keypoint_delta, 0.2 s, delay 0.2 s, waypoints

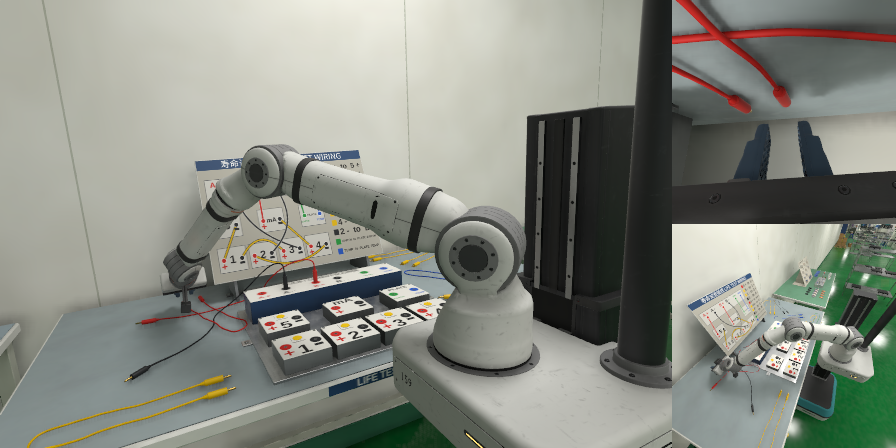R -464 375 1081, -35 57 74, -90 1 -43, 26. Base. Camera 421, -1 19 98, 100 7 0

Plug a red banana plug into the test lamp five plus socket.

R499521500500502499500502499 B500500500
